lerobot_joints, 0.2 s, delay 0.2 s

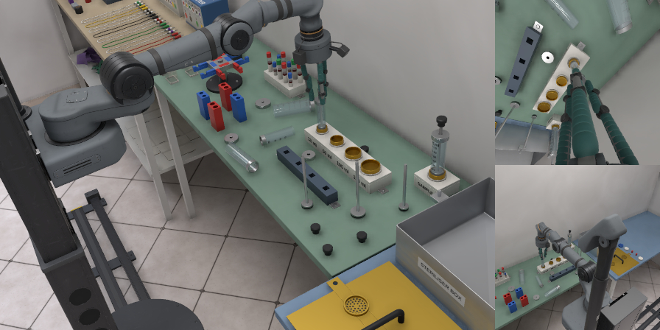R joints 20 -22 81 16 -29 97 165, 741 -43 169, 5 0 -100, 23 97 1, 31. Torso joints 863. Base. Camera -52 -1293 1069, 31 73 -60, 87 -48 -13
{"j1.pos": 20.4, "j2.pos": -21.6, "j3.pos": 80.8, "j4.pos": 15.7, "j5.pos": -29.3, "j6.pos": 96.7, "j7.pos": 165.2, "grip.pos": 24, "t1.pos": 862.8, "forward.pos": 0.0, "left.pos": 0.0, "turn_left.pos": 0.0}

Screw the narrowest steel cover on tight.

{"j1.pos": 20.9, "j2.pos": -22.3, "j3.pos": 80.5, "j4.pos": 16.3, "j5.pos": -29.6, "j6.pos": 96.9, "j7.pos": 164.5, "grip.pos": 0, "t1.pos": 862.0, "forward.pos": 0.0, "left.pos": -0.1, "turn_left.pos": 0.0}
